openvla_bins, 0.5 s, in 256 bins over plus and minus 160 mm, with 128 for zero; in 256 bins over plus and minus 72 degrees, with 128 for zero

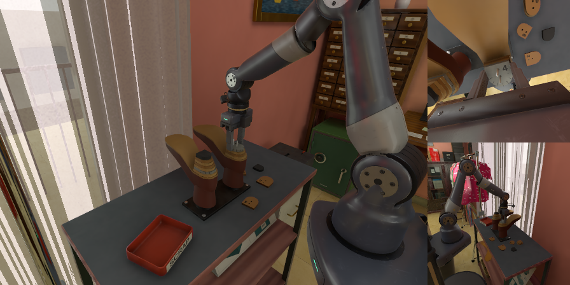R 73 6 844, -3 89 45, 69 -31 65, 46. Camera 570, 3 -89 -45

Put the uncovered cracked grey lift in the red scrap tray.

129 92 100 128 125 126 84
